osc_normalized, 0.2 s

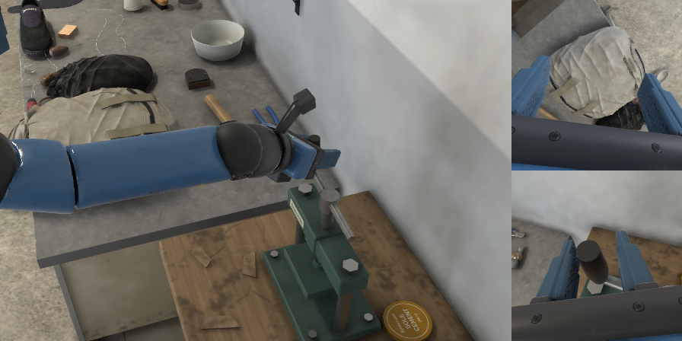R 738 -626 1073, 82 -26 -51, -31 -95 0, 41. L 638 -23 1176, 0 0 -100, 0 100 0, 94. Camera 24 -858 1689, 67 33 -66, 44 -90 0

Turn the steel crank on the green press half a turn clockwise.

[-0.043, 0.015, 0.034, 0.003, 0.002, -0.003, -0.61, 0.001, 0.001, 0.003, 0.000, 0.000, 0.000, -1.00]
